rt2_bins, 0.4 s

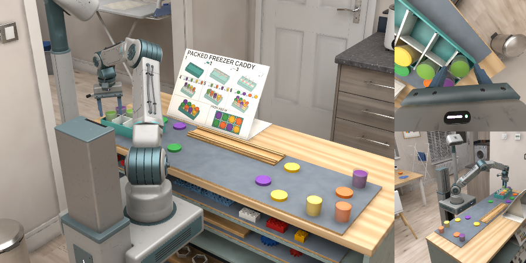R 376 518 81, 0 -1 -100, -76 65 -1, 65. Base. Camera -840 -948 910, 69 57 -44, 63 -78 -2

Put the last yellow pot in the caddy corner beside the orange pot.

0 127 104 154 128 128 128 104 128 128 128
